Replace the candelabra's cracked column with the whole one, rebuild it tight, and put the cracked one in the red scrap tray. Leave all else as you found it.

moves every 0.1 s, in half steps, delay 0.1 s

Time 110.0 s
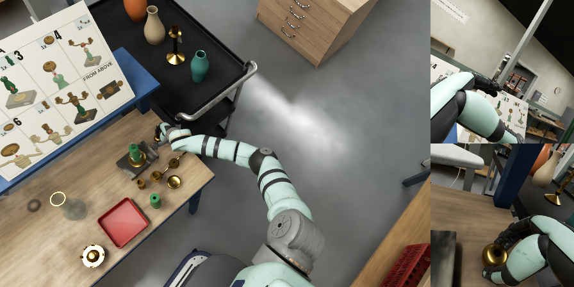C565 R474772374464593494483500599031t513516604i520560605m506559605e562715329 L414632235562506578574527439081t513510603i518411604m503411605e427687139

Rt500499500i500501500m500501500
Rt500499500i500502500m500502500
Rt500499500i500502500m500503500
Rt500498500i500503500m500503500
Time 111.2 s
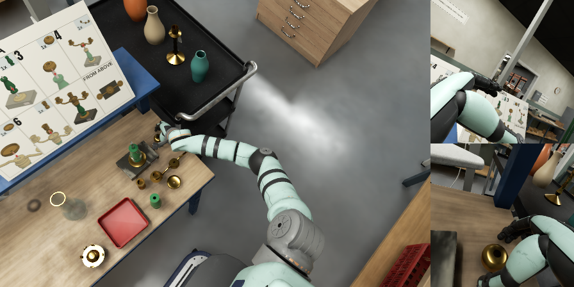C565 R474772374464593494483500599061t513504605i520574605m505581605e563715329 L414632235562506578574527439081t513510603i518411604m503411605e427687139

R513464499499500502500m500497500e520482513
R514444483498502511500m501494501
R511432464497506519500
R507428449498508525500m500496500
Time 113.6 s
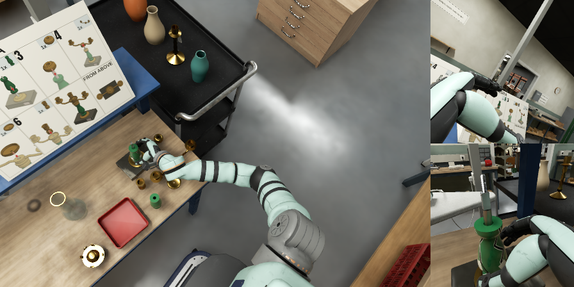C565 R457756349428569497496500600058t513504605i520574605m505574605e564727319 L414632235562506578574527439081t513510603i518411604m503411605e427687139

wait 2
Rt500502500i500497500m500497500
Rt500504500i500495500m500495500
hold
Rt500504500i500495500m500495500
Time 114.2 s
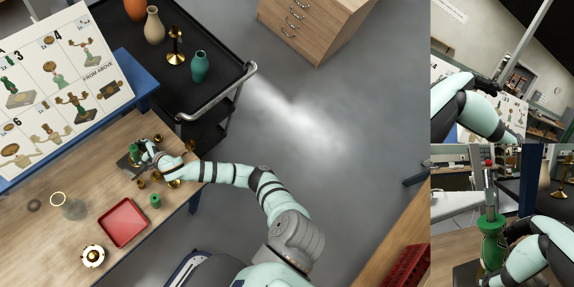C565 R457756349428569497496500600051t513507605i520570605m505570605e563727319 L414632235562506578574527439081t513510603i518411604m503411605e427687139

Rt500504500i500495500m500495500
Rt500504500i500495500m500495500
Rt500504500i500495500m500495500
Rt500504500i500495500m500495500
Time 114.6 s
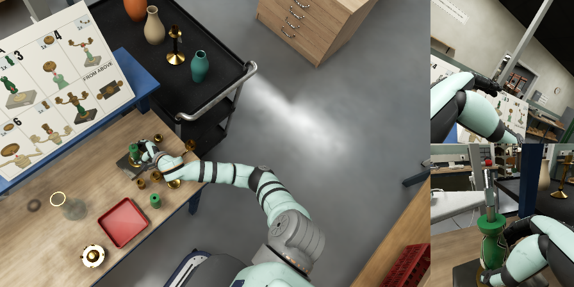C565 R457756349428569497496500600040t513512605i520564605m505564605e563727319 L414632235562506578574527439081t513510603i518411604m503411605e427687139

Rt500504500i500495500m500495500
Rt500504500i500495500m501500500
Rt500500499i500499500m501500500
Rt500507499i499497499m500497499
Rt501513498i499494498m500493498
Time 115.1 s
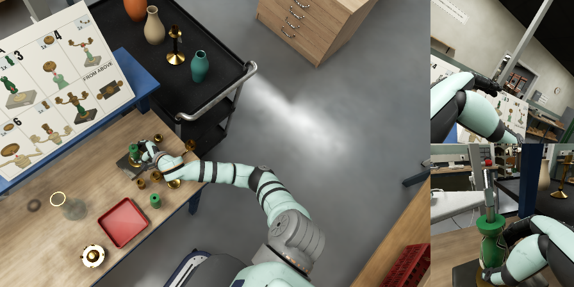C565 R457756349428569497496500600037t513513604i521561606m506563605e563727319 L414632235562506578574527439081t513510603i518411604m503411605e427687139

hold
Rt501512498i499493499m500493498
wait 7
R503494499
R503486499e499492509
R503474499
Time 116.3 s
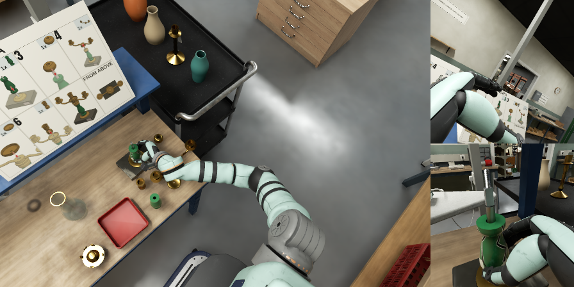C565 R457756349428569497496500600034t513515604i520561605m505562605e563726319 L414632235562506578574527439081t513510603i518411604m503411605e427687139

R503454499
R501436498
R501426498t501514497i499492498m500493498
R503424499t501515497i499491498m500492498e491478521
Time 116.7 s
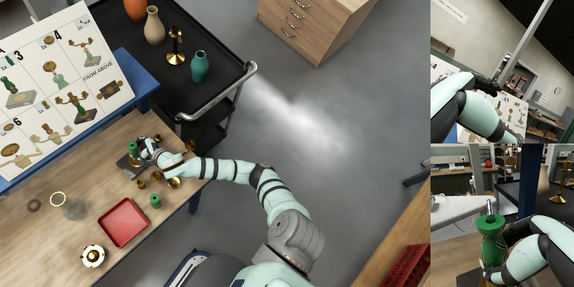C565 R457747349428569497496500600033t513515604i520561605m505561605e563725321 L414632235562506578574527439081t513510603i518411604m503411605e427687139

R503422499t501517497i499490498m499491498e489476524
R501422498e485478519
R501422498e484478518
R501426498e482476517
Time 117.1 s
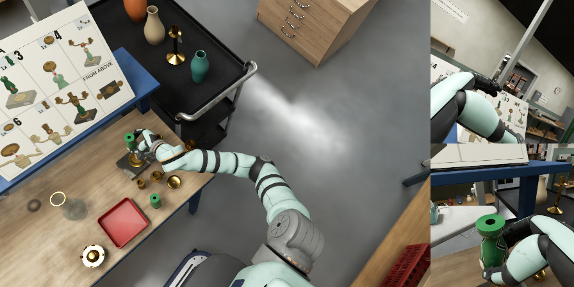C565 R457729349428569497496500600033t512515604i520560605m504561605e561719326 L414632235562506578574527439081t513510603i518411604m503411605e427687139

R503438499
R503450499
R503470499
hold
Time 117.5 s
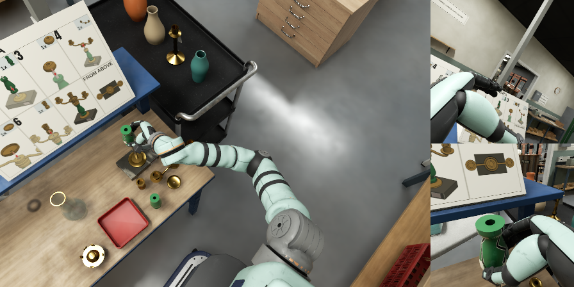C565 R457717349428569497496500600033t512515605i520560605m504560605e558716328 L414632235562506578574527439081t513510603i518411604m503411605e427687139

hold
hold
R500496481
R497496457
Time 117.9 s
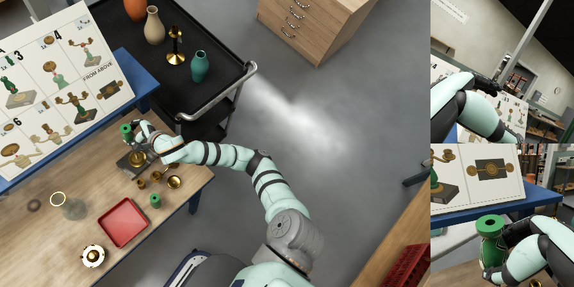C565 R457717349428569497496500600033t512515605i520560605m504560605e558716328 L414632235562506578574527439081t513510603i518411604m503411605e427687139

R493506433498498499500
R491516415e475530472
R490532410e480534465
R492546414e486538460
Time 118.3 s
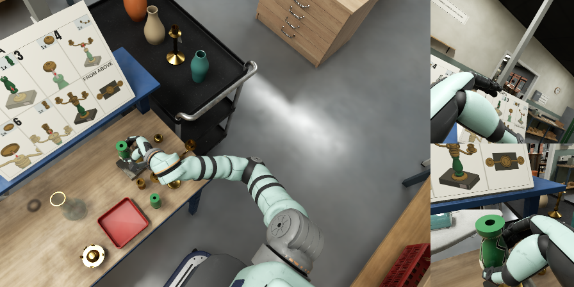C565 R454721331428570496495500600032t512515605i520560605m504560605e553723322 L414632235562506578574527439081t513510603i518411604m503411605e427687139

R492556421497498501500t503518496e491538458
R491562422e494536458
R493562424497496501500e494532458
R494560422e494530458
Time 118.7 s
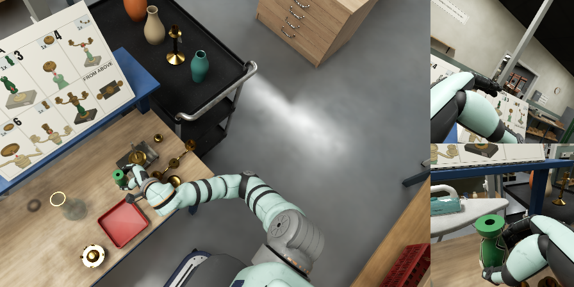C565 R452733315428569495494502600032t513515605i520560605m504560605e552729314 L414632235562506578574527439081t513510603i518411604m503411605e427687139

R494562422498498499500e496536445
R493560424498498499500e497538436
R493564426497498501500e498530441
R495568435e503528440
